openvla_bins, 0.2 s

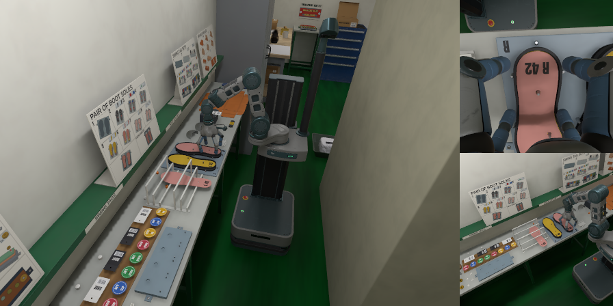R -114 -37 1725, 4 83 55, -86 31 -41, 107, tips 0 -63 158, 63 0 158, 0 63 158, -63 0 157. Base. Camera 1855, 5 -82 -56

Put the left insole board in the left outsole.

129 118 118 128 128 128 193 128 122 128 135 128 128 128 133 128 122 128 128 128 128 128
